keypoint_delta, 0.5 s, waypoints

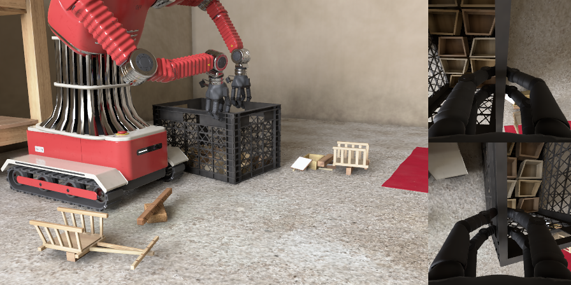R 18 238 1676, 6 94 34, 66 -29 69, 7, tips 19 -10 146, 18 13 146, -18 11 146, -18 -12 146. L 126 238 2004, 0 100 0, 68 0 73, 0, tips 19 8 143, 18 -2 143, -18 -5 142, -18 5 143. Camera 511, 0 20 98, 100 1 0

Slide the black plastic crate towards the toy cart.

R481497471521499503517503487t500527484i500461475m500463474r500537476 L561495435502501497496501503t500479487i500531478m500530480r500467477
